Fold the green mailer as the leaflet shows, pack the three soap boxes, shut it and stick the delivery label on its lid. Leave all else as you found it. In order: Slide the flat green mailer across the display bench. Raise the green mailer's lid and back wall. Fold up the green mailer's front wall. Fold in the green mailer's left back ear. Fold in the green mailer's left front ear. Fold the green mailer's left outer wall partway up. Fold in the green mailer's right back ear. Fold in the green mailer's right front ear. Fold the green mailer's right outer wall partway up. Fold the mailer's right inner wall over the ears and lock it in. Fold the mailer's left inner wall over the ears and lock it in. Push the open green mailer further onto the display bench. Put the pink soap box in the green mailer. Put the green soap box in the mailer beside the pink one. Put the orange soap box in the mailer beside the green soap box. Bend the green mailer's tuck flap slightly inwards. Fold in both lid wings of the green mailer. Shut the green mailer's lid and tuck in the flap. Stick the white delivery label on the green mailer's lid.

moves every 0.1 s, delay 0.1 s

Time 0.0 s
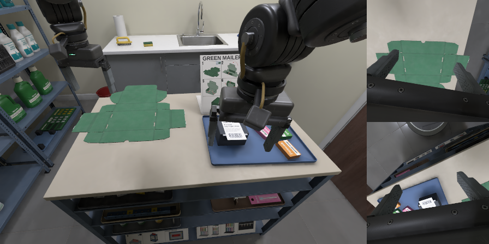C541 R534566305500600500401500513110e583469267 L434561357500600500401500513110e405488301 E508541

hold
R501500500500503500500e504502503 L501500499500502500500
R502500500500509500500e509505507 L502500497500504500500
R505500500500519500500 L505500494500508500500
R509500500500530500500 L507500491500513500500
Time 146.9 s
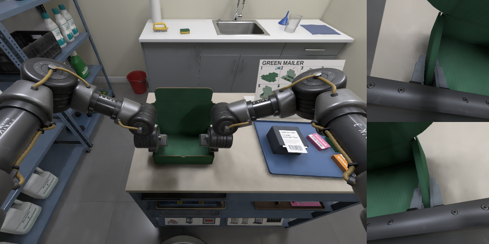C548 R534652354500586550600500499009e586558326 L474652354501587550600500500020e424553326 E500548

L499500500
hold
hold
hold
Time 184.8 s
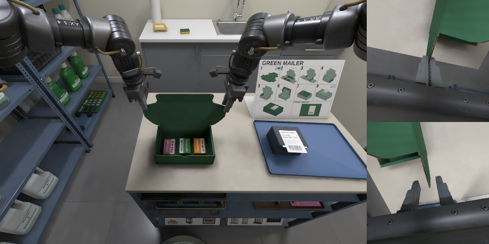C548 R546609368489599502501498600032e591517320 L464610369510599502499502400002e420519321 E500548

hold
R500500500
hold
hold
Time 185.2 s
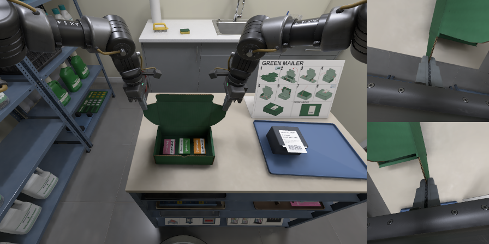C548 R546610368489599502501498600002e590518320 L464610369510599502499502400002e420519321 E500548

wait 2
R500500497501507500500 L500500497500493500500
R499500493501514500500 L500500493500486499500
R499500491500518500500 L501500491500482499500
R498500491500519501500 L501500491500481499500
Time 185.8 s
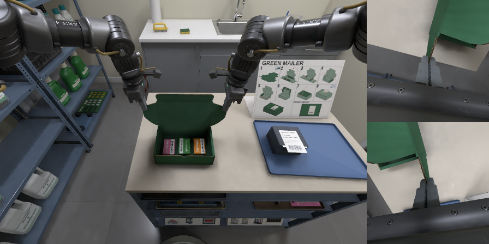C548 R546610367490599503509498600002e592518320 L464610368510599503507502400002e418520321 E500548

R498500491500520501500 L502501491500480499500
R497500490500522501500 L503501490500479499500
R496500489501523501500 L504501489500477499500
R495500489501523501500 L505501488501476499500
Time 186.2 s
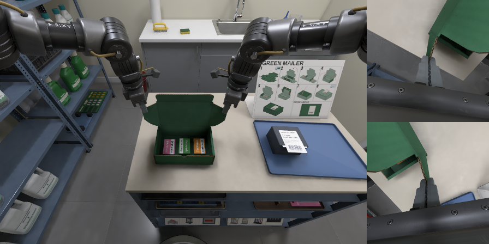C548 R545610363490599507535497594002e595519319 L465610364510599507533503406002e415521320 E500548

R494501489501523501500e502499499 L505501488501476499500
R493501489502524501500 L506501488502476499500
R493501489502524501500 L507501489502476499500
R492501489502524501500 L508502489502476498500
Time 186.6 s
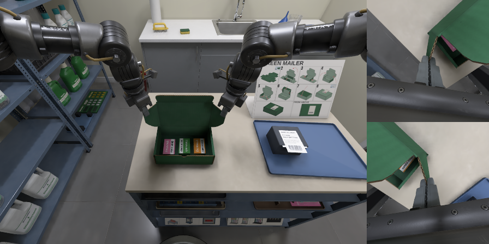C548 R543611359491599512562496578002e597519319 L467611360508599512561504421002e412522320 E500548

R492501490502524501500 L508502490502477498500
R491501491502524502500 L509502490502477498500
R491502491502523502500 L509502491502477498500
R491502491503523502500 L509502491503477497500e508500502
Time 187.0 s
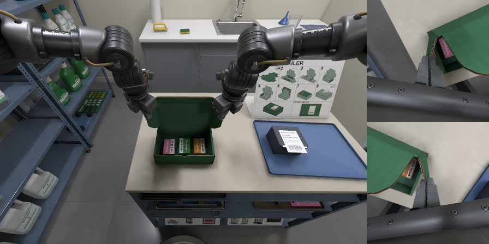C548 R540611355494598518586495551002e595521320 L470611356505598518585505447002e414524321 E500548

R490502492504523502500 L510503491504478497500
R490502492504522503500 L509503492504478497500
R491503493504520503500 L509503492504480497500
R491503493505519503500 L509504493505481497500
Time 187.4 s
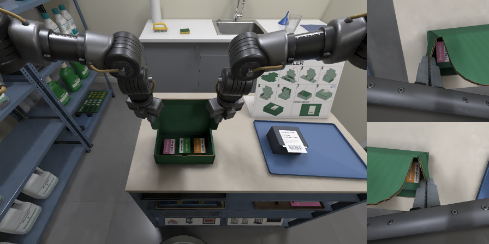C548 R536612352498597525597496524002e591522321 L474612353503597525597504475002e417524322 E500548

R492504493506517503500 L508504493506484496500
R493504492507515503500 L507505493507486496500e512496501
R494505492507512503500 L506506492508488497500e514490500
R495506491509509503500e486499502 L504507491509490497500e516493501
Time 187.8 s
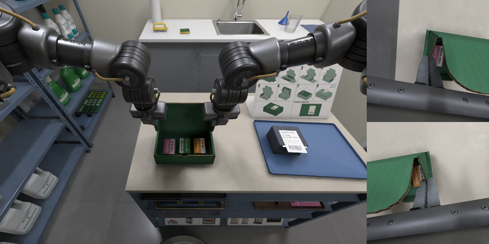C548 R534613350500595532600499504002e588523322 L476613350501595532600501493002e420524322 E500548

R497509490511506502500e481495502 L503509490511494498500
R498510489512503501500e474491501 L501511489513497499500
R499511489513501500500 L500512489513499500500e524503504
R500511489513500499500 L499512489513500500500e534498502
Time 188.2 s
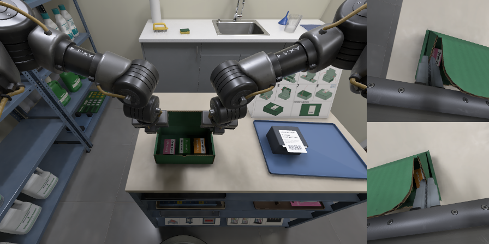C548 R532617346501589546600502495002e581521323 L477617347500589546600499503002e426523323 E500548

R501512489513499499500e459506504 L499513490514501500500e541500501
R501512490513499499500e447502501 L499513490514501501500e549503500
R501512492512499498500e439501497 L499513491513501501500e555505498
R500510493511499498500e437504493 L499511493511501501500e558505495
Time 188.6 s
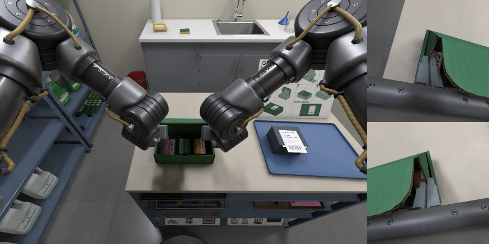C548 R532621342501578562600502496002e565523324 L477621343500578562600498502002e441523324 E500548

R500507495507499499500e456504494 L499508495507501501500e541503495
Le519501497
hold
hold
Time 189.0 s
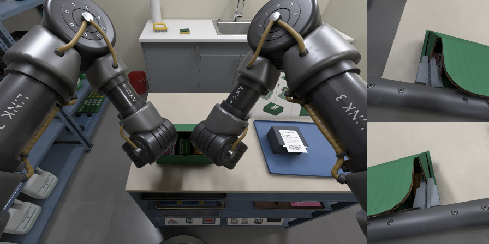C548 R533624341501571570600501498002e548524323 L477624341501571570600499500002e458524323 E500548

hold
R500499500500500500513
hold
hold
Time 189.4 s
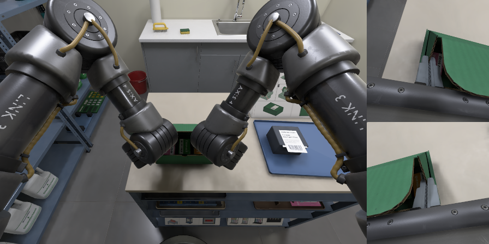C548 R533624341501571570600501498004e548524322 L477624341500571570600499500002e458524322 E500548

R500500500
R500500499
R500498497
R500494494
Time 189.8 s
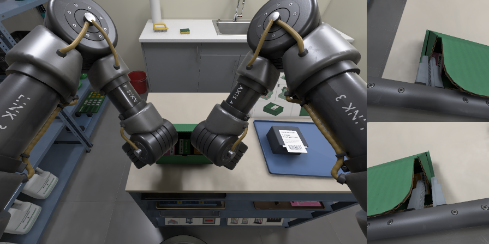C548 R533624340501571570600501498015e548524322 L477624341500571570600499500002e458524322 E500548

R501489490499500500500
R505486487
R512484485496500501500e508476494
R520483486493500503540e531467494
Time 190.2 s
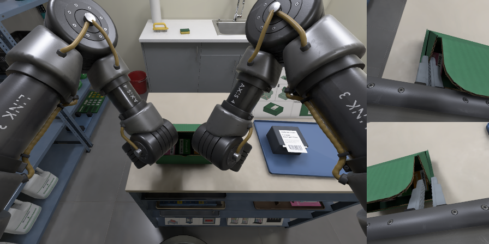C548 R535619336500573568600502498015e546518320 L477624341500571570600499500002e458524322 E500548

R528482490490502506540
R531481493487505508540
R528477497484510511527
R521474501483513513500
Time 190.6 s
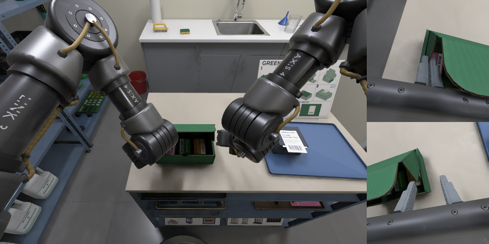C548 R544613333497581559599509493055e567509319 L477624341500571570600499500002e458525322 E500548

R512470503482517514500
R505470505482520514540
R499472505481522513540
R495476506481523511536e518488483
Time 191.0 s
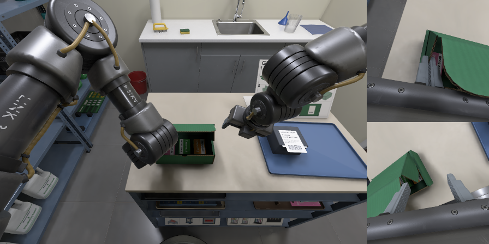C548 R548602334493591540592521467081e599501309 L477624341500571570600499500002e458525323 E500548

R490481506480524509500e503491492
R485484506480524508500e494495499
R482487505480524507500e491499504
R481488505480524507500
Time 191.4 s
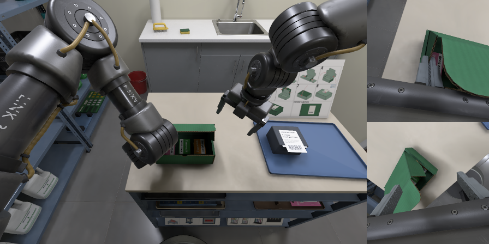C548 R544594336491598518573519435110e603497305 L477624341500571570600499500002e458524322 E500548

R480490505480524506500
R476492504481525505500
R470497502481525503500
R463503499481525501500
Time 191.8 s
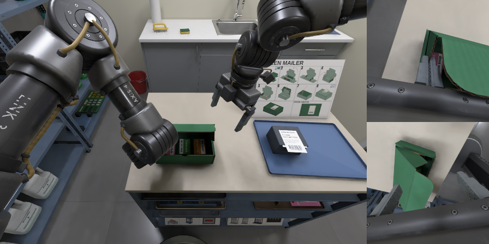C548 R536591337486599496547503412110e598499308 L477624341500571570600499501002e458524322 E500548

R456510497481524500500
R453516495482522499500
R457522494484519498500e465526520
R465525494488515498500
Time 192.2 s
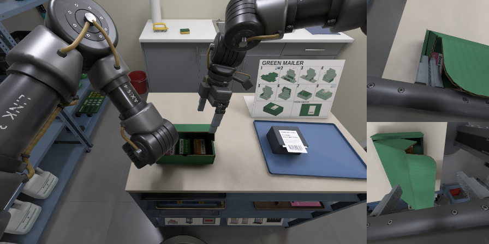C548 R518596336482595475515477404110e582510319 L477624341500571570600499500002e458524322 E500548

R476525494493510499500
R486522495496505500500
R494516497
R497510498
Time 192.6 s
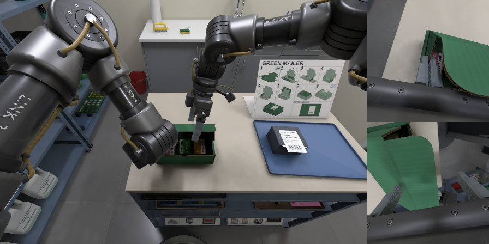C548 R511605334480593469506470405110e576517322 L477624341500571570600499500002e458525322 E500548

hold
R499502499
hold
hold
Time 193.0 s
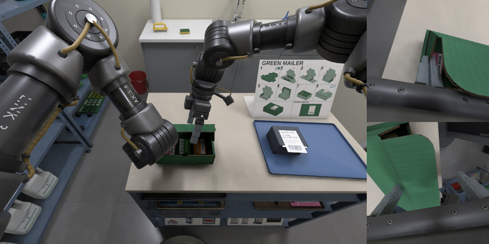C548 R511606334480593470506470405110e576518323 L477624341500571570600499500002e458525322 E500548

L500500500499500500513
hold
hold
hold
hold
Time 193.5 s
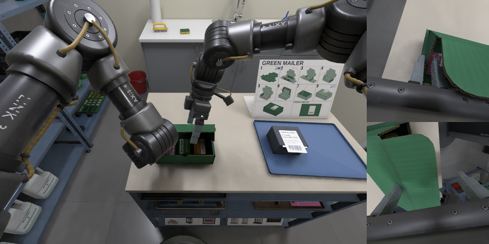C548 R511606334480593470506470405110e576518323 L477624341500572570600499500015e458525322 E500548

L500497497
L499494494
L498489489500500499500
L494485487499500499500e508477491
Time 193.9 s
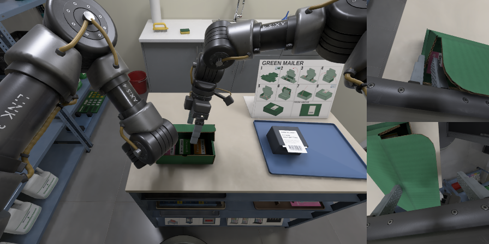C548 R511606334480593470506470405110e576518323 L477623340500572569600499500015e459524322 E500548

L486483485496501498500e490469491
L477484488492501498540e456468496
R500500500500501500500 L470489497488501496540e409478501
L467494506486501495540
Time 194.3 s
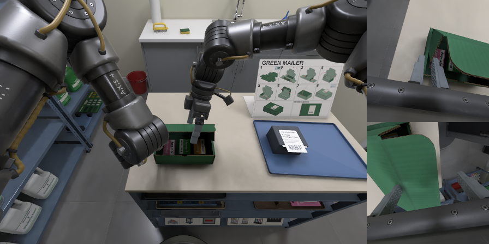C548 R510606334480593470506470405110e576518323 L471617335503576565600497500015e445511320 E500548

R498501500 L466500518483502493540
R498502499 L467503528480503493540
R499503497500500499500 L470506538478504492540
R498506496501500499500 L479510547476505492540e436538484
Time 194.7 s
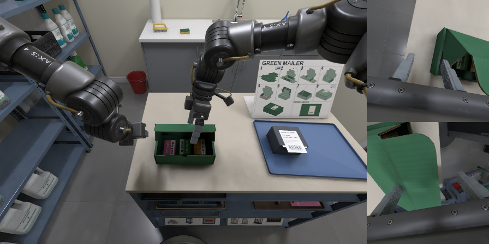C548 R511606334480593470505471405110e577518323 L460617341509587549600490500057e409515316 E500548

R498509495502500499500 L491514554475505492538
R497513495502500498500 L509518555475504493500
R497514495502500498500 L526520552478504495500
R497516495503500498500 L544522542483503497500
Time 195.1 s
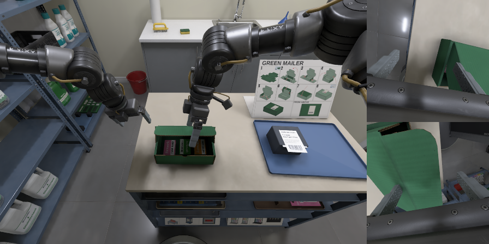C548 R510609332482594473504473404110e576519323 L456622360520596518598480498110e397527315 E500548

R497515495503501498500 L555522533487503498500
R496514495502501498500 L562521519491502499500
R496512496502500498500 L563521509494501499500
R497510497501500498500 L556524501497500500500
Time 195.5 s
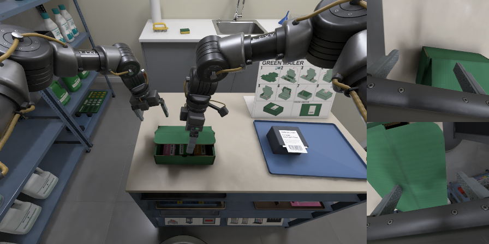C548 R508614330484596477502477403110e573522324 L474630373524597497597476499110e425537326 E500548

R498506498 L546527497498500500500
R499503499 L530528496
R499502499500500500500 L518526496
L508521498
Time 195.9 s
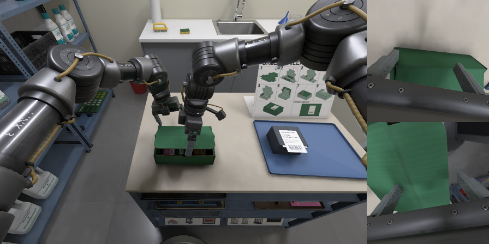C548 R507617330486597478502478402110e571523325 L493640373524597493597476499110e444547328 E500548

L503514498
L500507499
hold
hold
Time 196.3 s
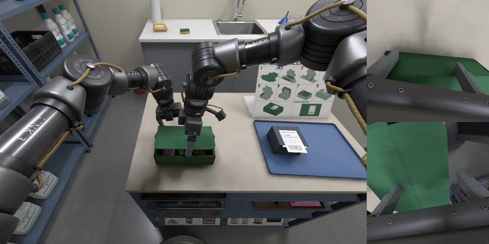C548 R507617330486597479502479402110e571523324 L495646372524597493597476499110e446552327 E500548

R499501501
R498502503498499500500 L500500499
R498504506
R497505508497500500500 L500500498
R498505508
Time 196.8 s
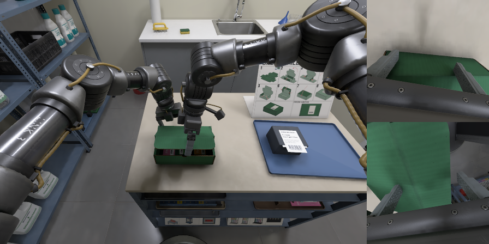C548 R507618331487596477502477403110e569524325 L495646372524597493597476499110e446552328 E500548

R499504506499500501500
R500504504502500501500
R500504502505501500500
R501506502509501500500e502496499
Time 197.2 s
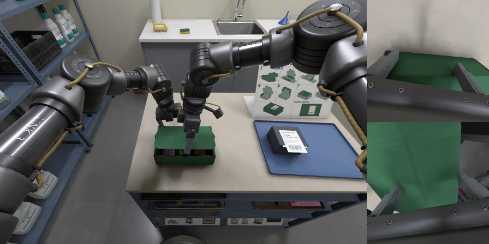C548 R506619333486596476502477403110e569525325 L495646372524597493597476499110e445552327 E500548

R501508503512502500500 L500500499
R501509504514502500500 L500500499
R501511506515502500500
R501512508515502500500
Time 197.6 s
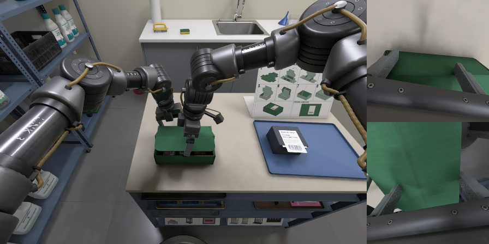C548 R506622334486599490500490400110e570524325 L495646372524597494597476499110e445552328 E500548

R502513509515503500500
R502513511514503499500
R501514513513502499496
R501514515512502499500 L500501498499501500500
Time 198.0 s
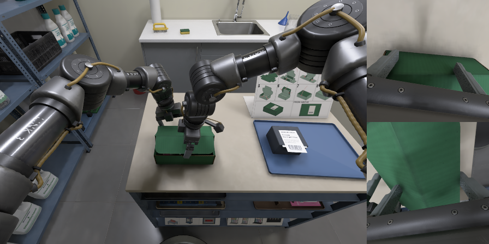C548 R507626336486598510498510400110e569525325 L495646372524597494597476499110e445552328 E500548

R501514515511502500490
R501515514511502500490 L501501498
R502517512509502500490e491511502
R501515510507502500500
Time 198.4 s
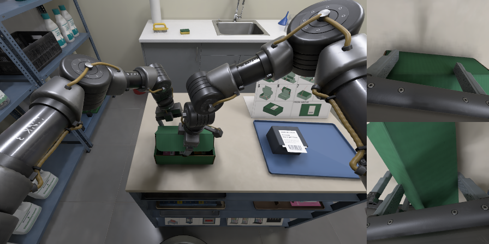C548 R507630342487594530496530405097e565528326 L495646372524597494597476499110e445552328 E500548

R501514507503502500490
R500509506501501500500
R499508503
R499507501493500500496
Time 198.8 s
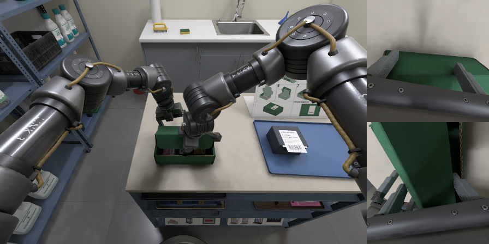C548 R507632345487591539495539408088e563529326 L495646372524597494597476499110e445552328 E500548

R499506499489500501500
R499507496486500501500
R500508495486499501496
R500509494486499500509
